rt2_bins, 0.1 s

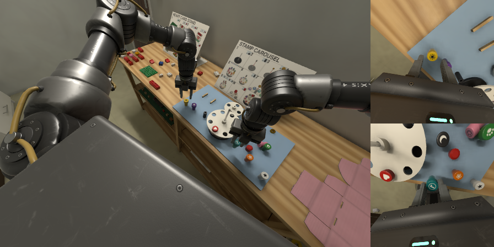R 427 -28 108, 0 0 -100, 13 -99 0, 29. L 565 322 87, 0 0 -100, 38 -93 0, 43. Camera 110 38 597, 47 30 -83, 54 -84 0

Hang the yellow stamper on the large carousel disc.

0 146 134 133 128 128 128 199 128 128 128 128 128 128 155
